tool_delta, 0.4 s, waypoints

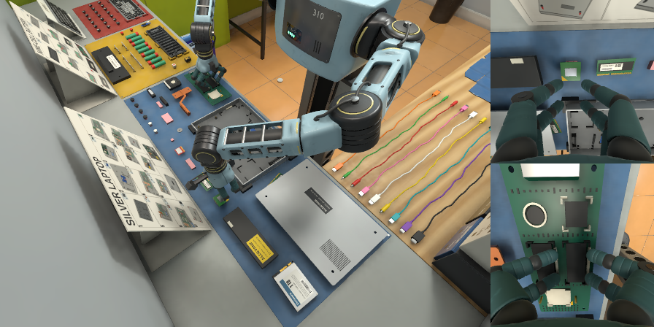R -162 741 885, 0 100 0, 81 0 59, 33, tips 19 -24 110, 19 25 111, -19 25 111, -19 -24 110. L -77 689 366, 7 100 5, -58 0 82, 25, tips 19 20 131, 19 -21 131, -19 -21 131, -19 21 131. Base. Camera 750, -2 84 55, 100 2 0

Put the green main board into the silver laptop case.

R452483463500500500485t500511493i500482489m500482489r500517489 L500500500500500500499t500500500i500500500m500500500r500500500 B500500500
